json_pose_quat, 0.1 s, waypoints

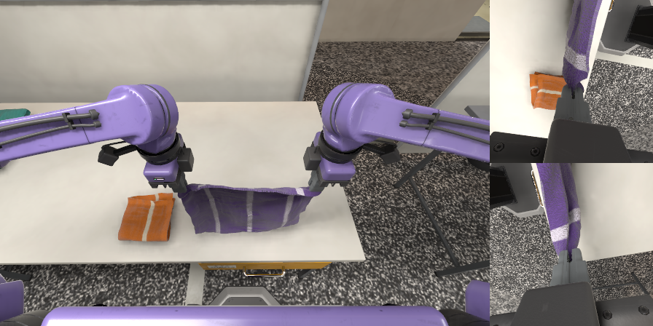R 360 -160 1108, 0 0 -100, 100 0 0, 4. L 358 145 1108, 0 0 -100, -100 -1 0, 2. Base. Head 0 54. Camera 123 0 1523, 58 0 -81, 0 -100 0
{"right": {"position": [0.360, -0.160, 1.108], "rotation": [0.002, -0.707, -0.707, -0.001], "gripper": 0.004}, "left": {"position": [0.358, 0.145, 1.108], "rotation": [0.001, -0.709, 0.705, 0.002], "gripper": 0.002}, "base": [0.000, 0.000, 0.000], "head": [-0.001, 0.950]}

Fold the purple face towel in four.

{"right": {"position": [0.385, -0.160, 1.088], "rotation": [0.000, -0.706, -0.708, 0.000], "gripper": 0.006}, "left": {"position": [0.383, 0.145, 1.093], "rotation": [0.002, -0.708, 0.707, -0.002], "gripper": 0.000}, "head": [-0.018, 0.945]}
